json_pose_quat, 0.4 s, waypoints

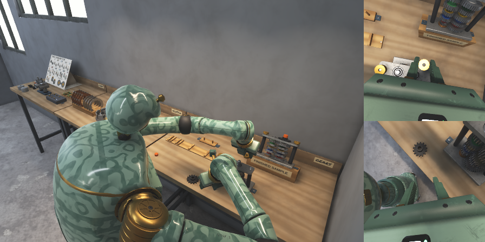R 383 4 956, 1 50 -86, 100 0 1, 44. L 609 52 1011, 42 26 -87, 50 -87 -2, 27. Base. Camera 40 -594 1648, 32 81 -49, 93 -37 -2
{"right": {"position": [0.383, 0.004, 0.956], "rotation": [0.181, -0.682, -0.683, -0.186], "gripper": 0.044}, "left": {"position": [0.609, 0.052, 1.011], "rotation": [0.077, -0.934, -0.246, -0.247], "gripper": 0.027}, "base": [0.000, 0.000, 0.000]}

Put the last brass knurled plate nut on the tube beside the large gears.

{"left": {"position": [0.595, 0.001, 1.011], "rotation": [0.075, -0.934, -0.245, -0.247], "gripper": 0.017}}
